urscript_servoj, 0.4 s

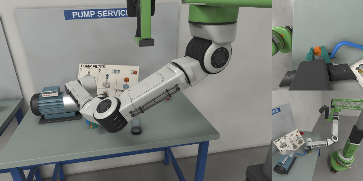R joints -100 61 83 80 -60 -91 -94, 626 423 926, 0 0 -100, 89 45 0, 26. Torso joints 540. Base. Camera -266 331 1508, 90 -14 -42, -16 -99 -3
servoj([-1.7474, 1.0571, 1.4464, 1.3914, -1.0459, -1.5886, -1.6444])
rq_move(185)
set_torso([0.540])
set_base([0.000, 0.000, 0.0000])

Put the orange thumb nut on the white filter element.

servoj([-1.6432, 1.0808, 1.3534, 1.5307, -1.0626, -1.7404, -2.1194])
rq_move(255)
set_base([0.000, 0.000, 0.0001])
